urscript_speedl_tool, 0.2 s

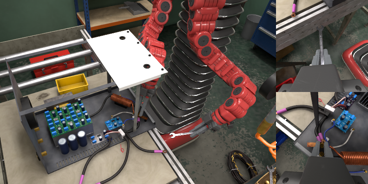R 56 853 689, -24 87 -44, -88 0 48, 12. L 310 894 608, -59 81 -3, -6 0 100, 9. Camera 916, 4 72 69, 100 -6 0

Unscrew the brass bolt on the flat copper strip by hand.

speedl(in_tool([-0.001, 0.001, -0.002, 0.33, 0.00, -0.57]), a=5) # right
rq_move(254) # right
speedl(in_tool([0.000, 0.000, 0.000, 0.00, 0.00, 0.00]), a=5) # left
rq_move(255) # left
